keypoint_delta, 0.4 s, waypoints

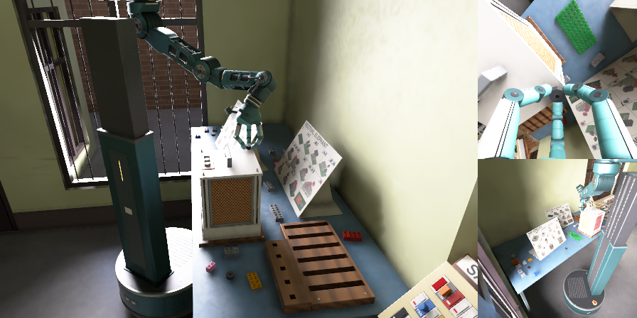R 35 507 1143, 0 100 0, 89 0 47, 22, tips 0 -20 152, 17 10 151, -17 10 151. Base. Camera 1565, 0 44 90, 100 1 0

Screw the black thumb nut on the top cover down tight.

R500499500497500497504500503t500499500i501500500m499500500 B500500500
